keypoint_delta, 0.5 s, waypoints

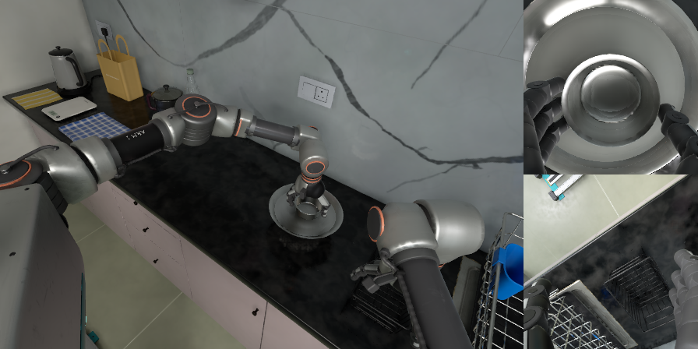R 279 545 264, 0 100 0, -41 0 91, 126, tips 0 -75 145, 23 74 147, 0 74 147, -23 74 147. L 196 702 667, 11 98 17, 81 1 -58, 98, tips 0 60 145, 23 -54 147, 0 -55 147, -23 -49 147. Camera 817, 4 65 76, 100 -6 0

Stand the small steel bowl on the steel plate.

R500500500499500500500500500 L476427472523501484477500517t500515500i500480500m500482500r500475499
